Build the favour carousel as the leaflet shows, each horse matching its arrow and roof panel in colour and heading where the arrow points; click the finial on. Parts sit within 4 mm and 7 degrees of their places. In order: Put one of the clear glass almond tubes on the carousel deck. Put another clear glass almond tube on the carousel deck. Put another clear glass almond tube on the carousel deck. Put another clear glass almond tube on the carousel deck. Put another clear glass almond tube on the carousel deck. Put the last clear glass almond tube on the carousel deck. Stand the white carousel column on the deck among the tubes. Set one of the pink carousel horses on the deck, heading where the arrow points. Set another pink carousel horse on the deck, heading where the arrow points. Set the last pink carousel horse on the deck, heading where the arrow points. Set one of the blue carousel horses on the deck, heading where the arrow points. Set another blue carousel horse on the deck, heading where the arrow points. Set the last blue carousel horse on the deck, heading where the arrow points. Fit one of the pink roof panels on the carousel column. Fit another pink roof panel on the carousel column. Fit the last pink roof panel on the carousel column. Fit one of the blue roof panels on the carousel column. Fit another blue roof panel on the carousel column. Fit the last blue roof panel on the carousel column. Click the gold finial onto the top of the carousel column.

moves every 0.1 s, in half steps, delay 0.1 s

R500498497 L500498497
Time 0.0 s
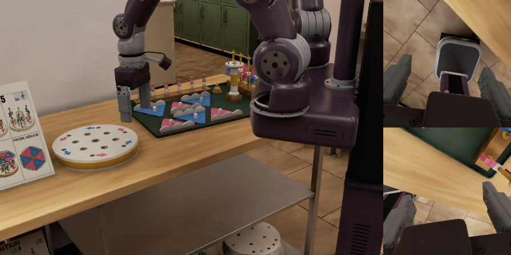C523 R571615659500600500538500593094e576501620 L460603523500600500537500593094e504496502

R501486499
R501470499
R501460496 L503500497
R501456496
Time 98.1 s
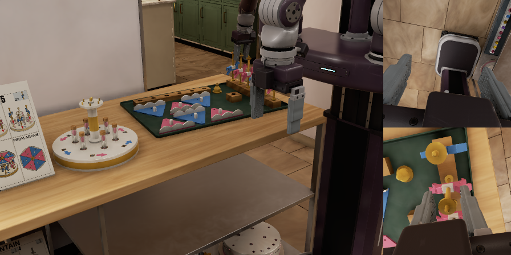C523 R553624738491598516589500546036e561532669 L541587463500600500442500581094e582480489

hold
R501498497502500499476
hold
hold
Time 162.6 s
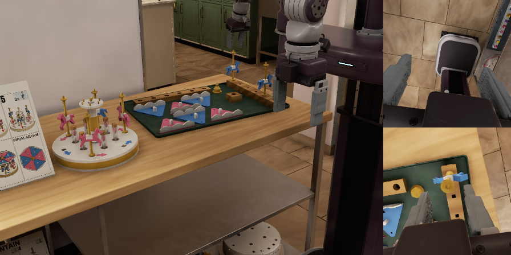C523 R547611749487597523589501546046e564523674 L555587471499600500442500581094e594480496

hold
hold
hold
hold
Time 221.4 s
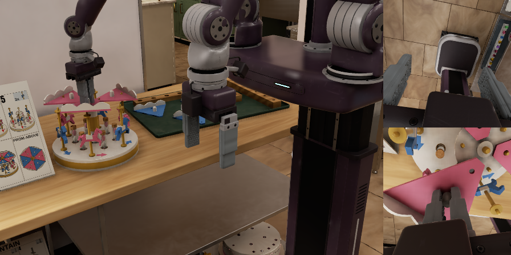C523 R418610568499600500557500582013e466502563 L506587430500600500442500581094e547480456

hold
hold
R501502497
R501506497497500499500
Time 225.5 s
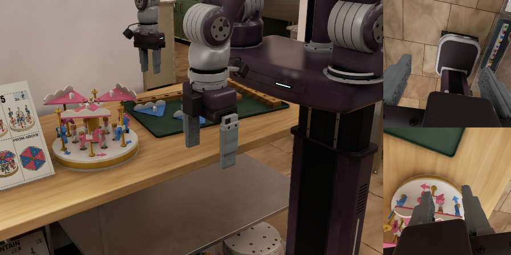C523 R466603617499600499581500441040e493485590 L506587430500600500442499581094e547480456

R594606591503590498500
R596606590503588498500
R595604588503586498500
R589602582503580498500
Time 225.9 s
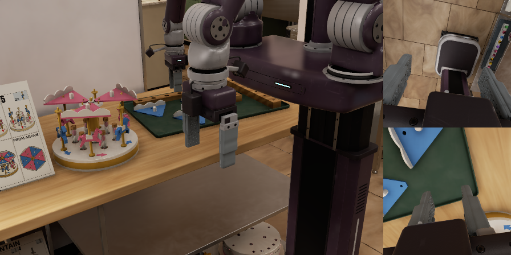C523 R486626638499600498525499403040e498503611 L506587430500600500442500581094e547480456

R578594572503572498500
R554570552504550500500
R530540526504526500500
R513516511503512498500
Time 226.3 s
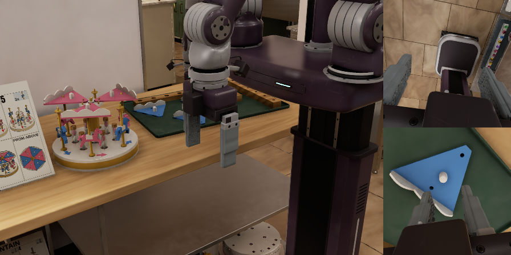C523 R499644652499600499481499402040e508522625 L506587430500600500442500581094e547480456

hold
hold
hold
hold
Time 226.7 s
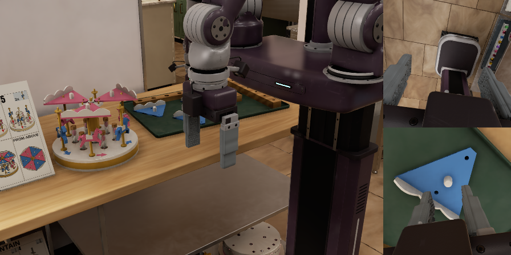C523 R500645652500600500478500403040e509524626 L506587430500600500442500581094e547480456

hold
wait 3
R502514496
R504532495501498502500
R504542495
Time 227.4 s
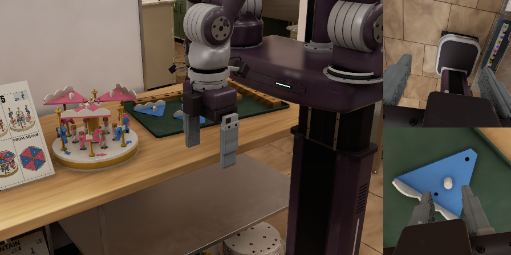C523 R500648652500600500478500402040e509526626 L506587430500600500442500581094e547480456

R502546496501500502488
R502536496
R501522497
R502510499
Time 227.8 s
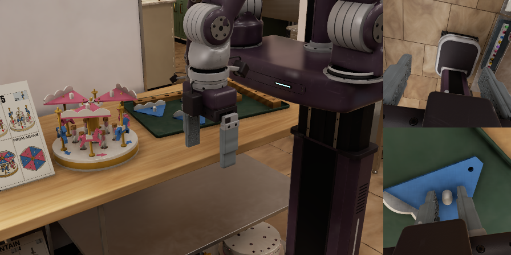C523 R501657652499600500478500402028e509534627 L506587430500600500442500581094e547480456

hold
hold
R500496500500500500479
hold
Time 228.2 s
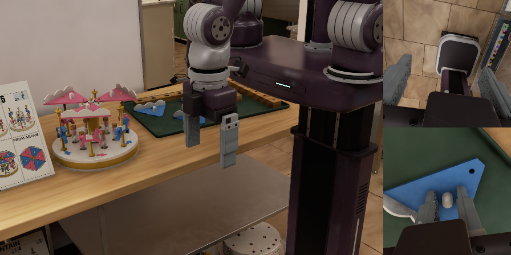C523 R501658652499600500478500402028e509536627 L506587430500600500442500581094e547480456

hold
hold
hold
hold
R501486497
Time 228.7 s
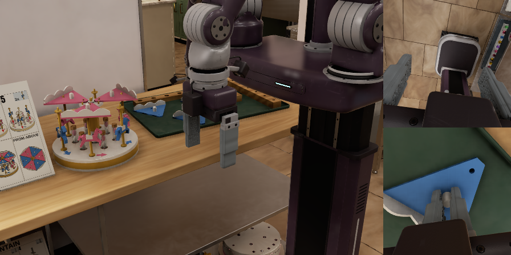C523 R501658652499600500478500402013e509536627 L506587430500600500442500581094e547480456

R501470497
R502440499
R499412498500498500500
R488396488499492498500
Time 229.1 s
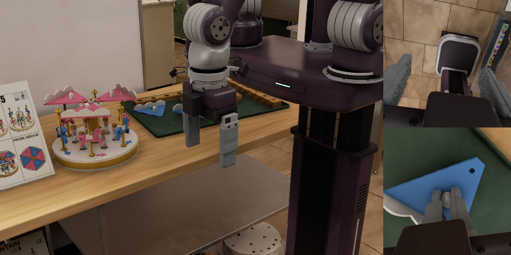C523 R501648652499600501478501402013e509529626 L506587430500600500442500581094e547480456

R471394475497486499500
R441392456497472499500
R416392438497458499500
R405392426498452501500
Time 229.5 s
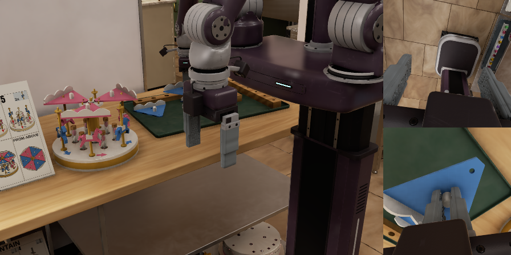C523 R491625645500600501495501400013e505508618 L506587430500600500442500581094e547480456

R400396422498450501500
R397404422497448499500
R397420422496450500500
R399450421496450500500
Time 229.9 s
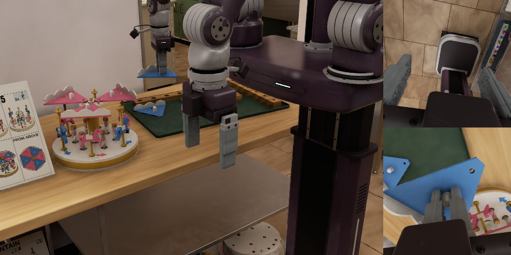C523 R469603628500600502532502405013e496490600 L506587430500600500442500581094e547480456

R397478422497448502500
R397494422497448502500
R397498422499448503500
R396498420499448503500
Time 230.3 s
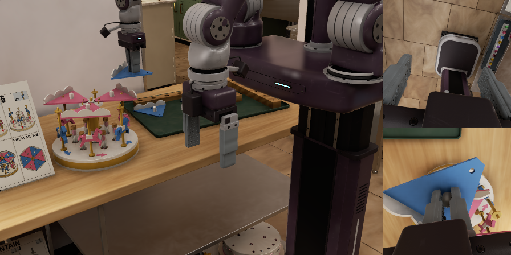C523 R446599610500600500566500425013e486488588 L506587430500600500442500581094e547480456

R399498421498450501500
R399498421498448501500
R399498421498448504500
R397500422498450504500
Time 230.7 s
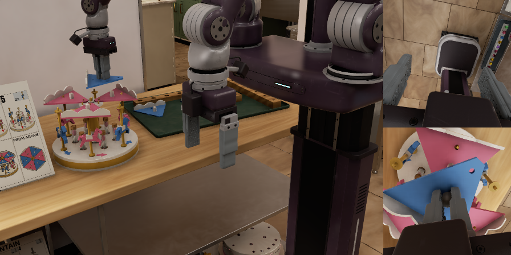C523 R424599593501600500590500455013e474494578 L506587430500600500442500581094e547480456

R401506424499452503500
R417528435499458503500
R438550451499468503500
R466548471499482503500
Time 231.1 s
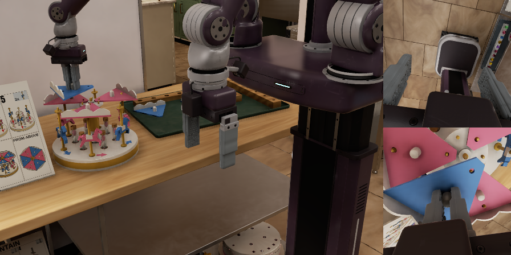C523 R404603578500600500599500487013e463506569 L505587430500600500442500581094e547480456

R488534488499492503500
R500516496
hold
hold
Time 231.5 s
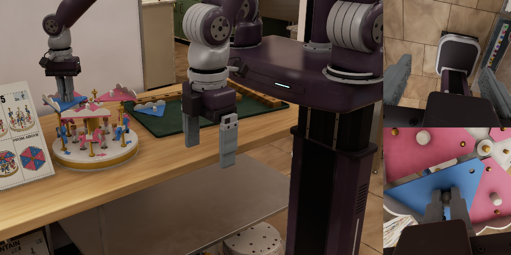C523 R401610576500600500600500493013e459514567 L506587430500600500442500581094e547480456

hold
hold
R501502502
R501504502
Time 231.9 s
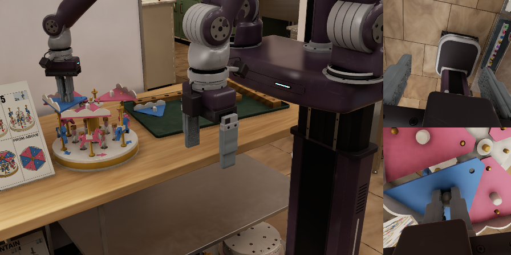C523 R401610575499600500600501493013e459514567 L506587430500600500442500581094e547480456

R501506502
R503506501
R503506501
R502506499
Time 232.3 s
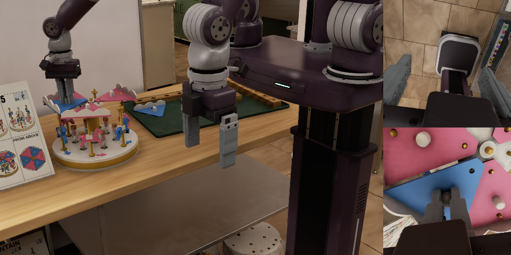C523 R401612576499600500600500493013e458516568 L506587430500600500442500581094e547480456

R502506499
R504506500
R504508500
R504506500
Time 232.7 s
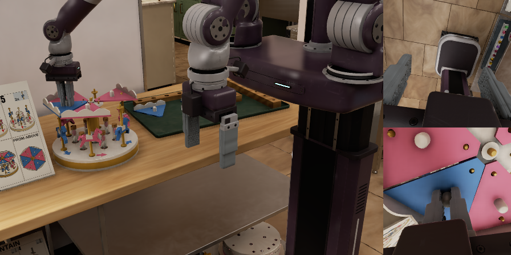C523 R400614576499600500600501493013e458517568 L506587430500600500442500581094e547480456

R502502499
hold
hold
R503500501500500500527
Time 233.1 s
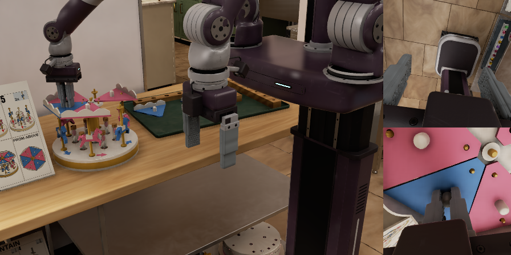C523 R400614576499600500600501493013e457518568 L506587430500600500442500581094e547480456

hold
hold
R503498498
hold
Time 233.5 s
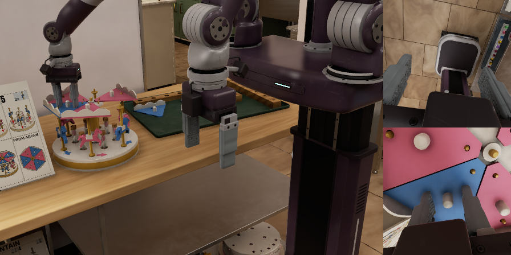C523 R400615576500600500600500493040e457518568 L505587430500600500442500581094e547480456

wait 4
R504498500
hold
hold
R504496500
R504486500
R502472499
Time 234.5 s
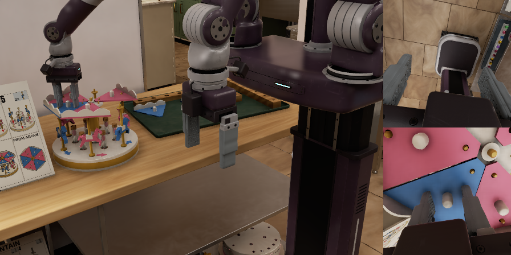C523 R401614576500600500600500493040e458518568 L506587430500600500442500581094e547480456

R502442499
R504416502500498500500
R512416512500488500500
R517428525500476500500
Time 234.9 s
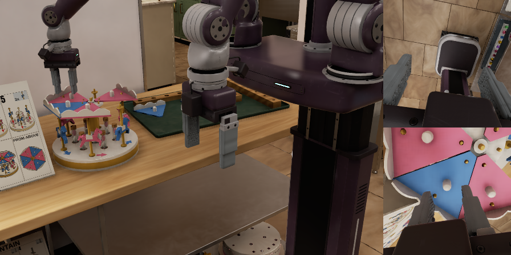C523 R401601576499600500600501495040e460510567 L506587430500600500442500581094e547480456

R533456548499452498500
R548482572499428498500
R556494585500416500500
R562496591500412500500
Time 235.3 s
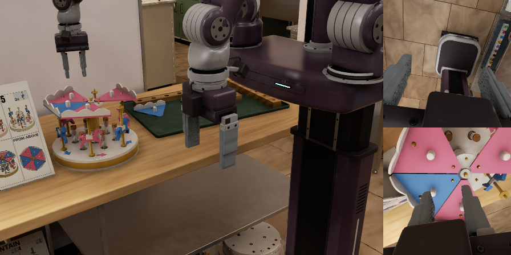C523 R409594589499600499593501536040e466501573 L506587430500600500442500581094e547480456

R563496590500410500500
R563498590502408499500
R562498591502408499500
R562502591502410499500
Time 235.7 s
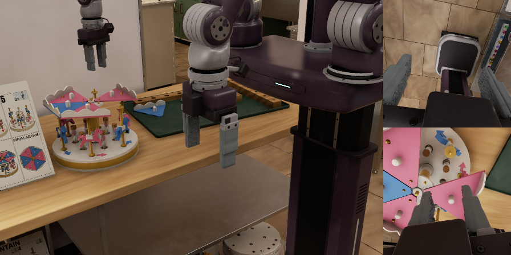C523 R422593609499600499548501588040e472497584 L506587430500600500442500581094e547480456

R563516593500410500500
R563534593500408500500
R563564593503408501500
R563588593503408501500
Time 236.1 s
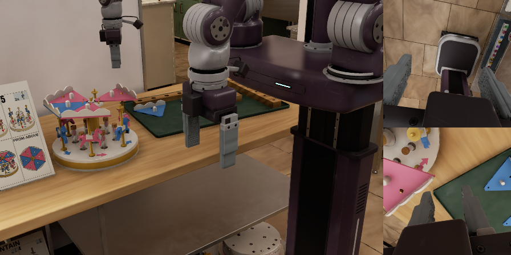C523 R434599630500600499481501598040e478499595 L506587430500600500442500581094e547480456

R562600591501408502500
R561602590501412502500
R555604581503420501500
R547604567504432502500
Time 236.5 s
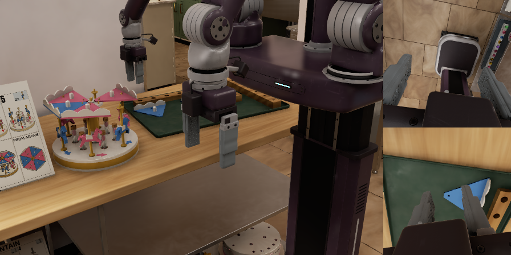C523 R447621650501600498423502564040e481515610 L506587430500600500442500581094e547480456

R531600544504456502500
R517590520503480501500
R508564505503492501500
R502536499
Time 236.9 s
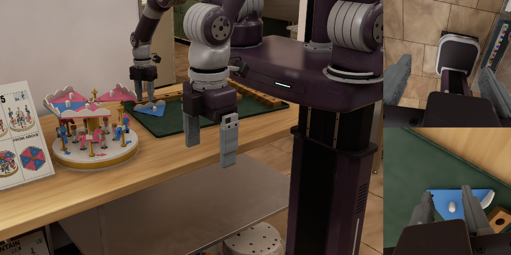C523 R453642658501600498408502539040e483536618 L506587430500600500442500581094e547480456

R500516500
hold
hold
hold
B499500500
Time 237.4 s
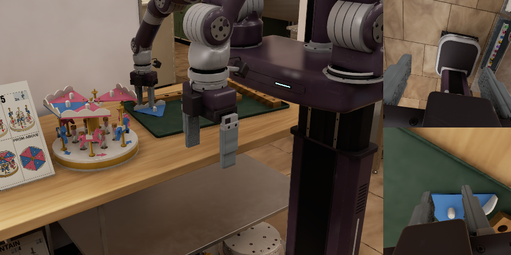C523 R452645658500600499408501539040e483541618 L506587430500600500442500581094e547480456

B491496500
B478489501
B468484502
B466484502
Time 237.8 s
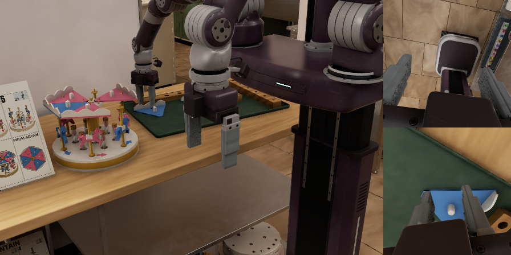C523 R454645661501600500408500539040e486541623 L507588432500600501442499581094e549480460

B474488501
B488494500
hold
hold
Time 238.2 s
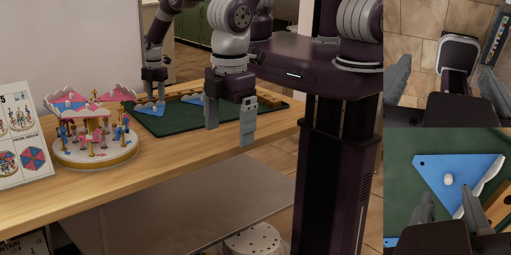C523 R461646674500600499408500539040e491541633 L516586447499600499442500581094e556480471

hold
hold
hold
hold
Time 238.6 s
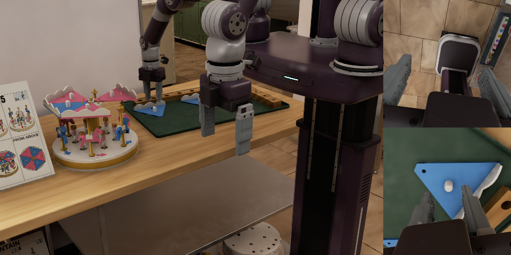C523 R459645672500600500408500539040e491541632 L514587443500600500441500581094e555480470

hold
R500496493
hold
R502500499
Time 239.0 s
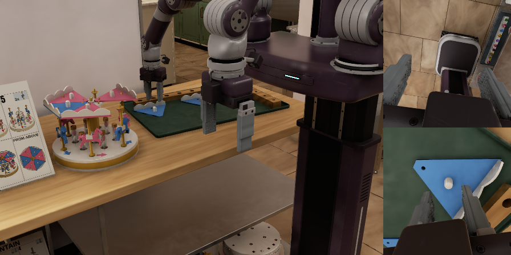C523 R460645672500600500408500539040e491541632 L514587444500600500442500581094e555480470

R501512502
R498526501501500502500
R499540498
R499544498501498502488
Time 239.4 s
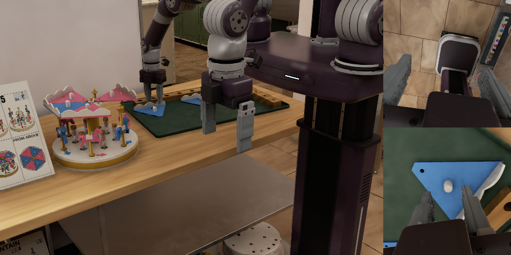C523 R459649672500600500408500539040e491544632 L514587444500600500442500581094e555480470

R502534499
R502520499
R502508499
hold
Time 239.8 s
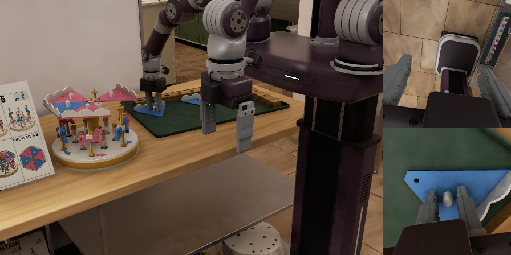C523 R459656672500600500407500538028e491552632 L514587444500600500442500581094e555480470

hold
R502498499500500500479
hold
hold
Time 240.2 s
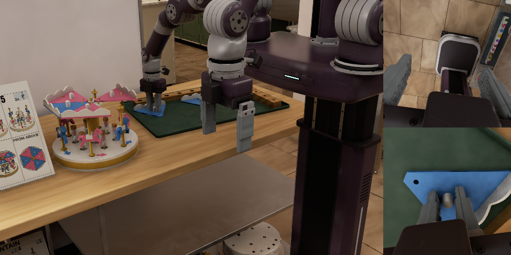C523 R459657672500600500407500538013e491553632 L514587444500600500442500581094e555480470

hold
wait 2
R503486501
R503468501
R502436499
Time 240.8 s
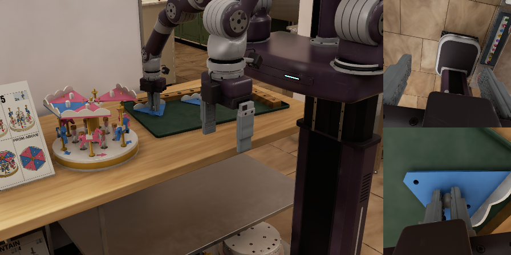C523 R459655672499600500407499538013e491552632 L514587444500600500442500581094e555480470

R500408496
R496392489500502500500
R485390474499504498500
R464388447499510498500
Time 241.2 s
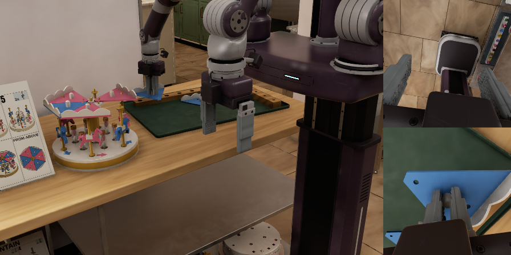C523 R458636671499600501408498539013e491533631 L514587444500600500441500581094e555480470

R445390419499514498500
R434390400497516499500
R430392393497518499500
R427404392497518499500
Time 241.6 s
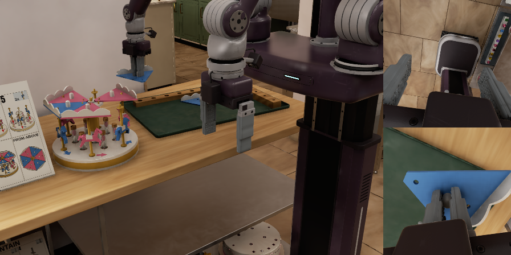C523 R446612652499600502413498549013e486511619 L514587444500600500441500581094e555480470

R426424391497518499500
R426456391497518499500
R427482392498518501500
R427496392498518501500
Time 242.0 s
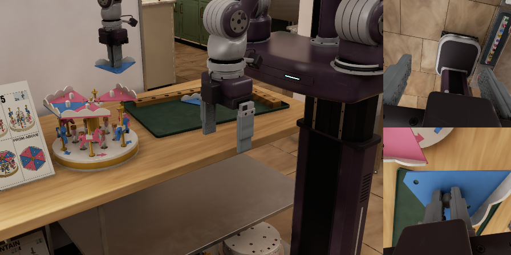C523 R429599628500600501420499560013e481501604 L514587444500600500442500581094e555480470

R430504397498516501500
R446526416498514501500
R462546439499510503500
R480546466499506503500
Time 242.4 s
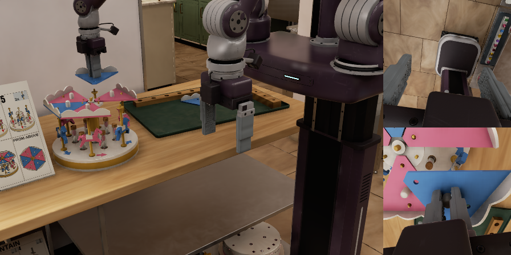C523 R416603608500600501428499569013e472507592 L514587444500600500442500581094e555480471

R495534487
R501518497
hold
hold
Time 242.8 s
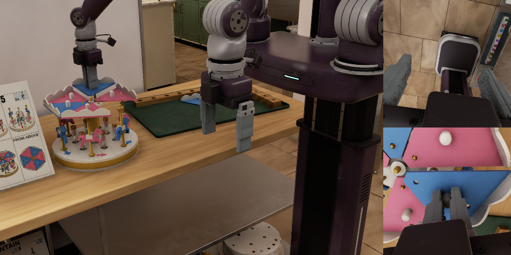C523 R413610606499600501429499570013e469513590 L514587444500600500442500581094e555480471

hold
R504500500
R504504500498498501500
R504506500
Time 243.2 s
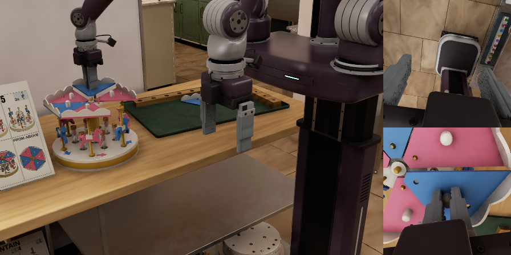C523 R414610605499600501429499570013e469513590 L514587444500600500441500581094e555480471

R504508500
R504508500
R503508498
R502508499
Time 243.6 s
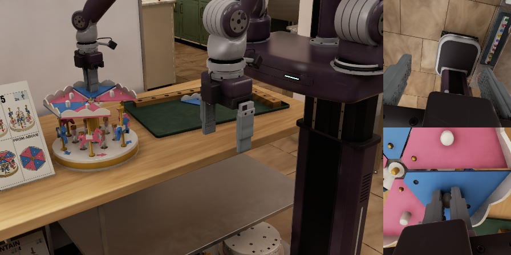C523 R414612606499600500428499570013e469514591 L514587444500600500442500581094e555480471

R503508501
R503506501
hold
hold
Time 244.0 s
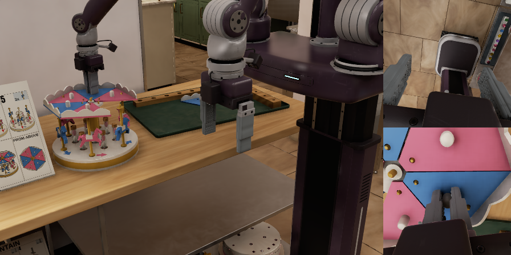C523 R414614606499600500428499570013e468516591 L514587444500600500442500581094e555480471

R502500499498500501527
hold
R503500498500500500500
hold
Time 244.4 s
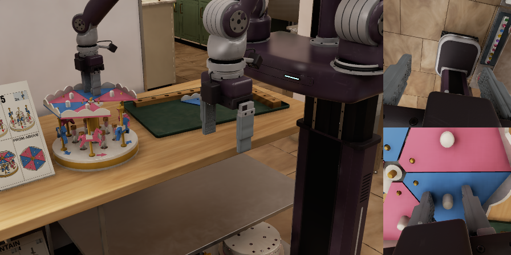C523 R414615606499600499428500570040e468516591 L514587444500600500442500581094e555480471

hold
R503496501
hold
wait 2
R503484498
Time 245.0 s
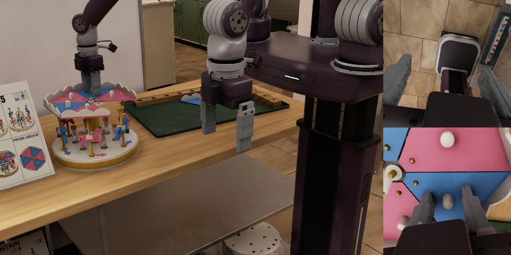C523 R414614606499600499428500570040e468516591 L514587444500600500441500581094e555480471

R504466500
R503436501
R506414503500504500500
R516414511500516500500
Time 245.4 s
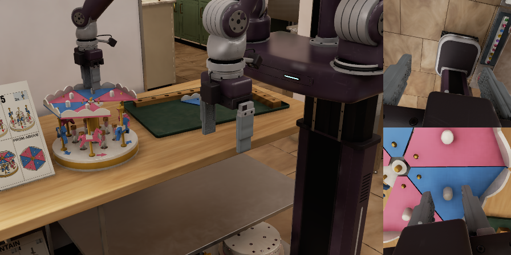C523 R414607606498600499428499570040e470511591 L514587444500600500442500581094e555480471

R529434525499532498500
R550462545499558498500
R567488562499582498500
R576504569499592498500
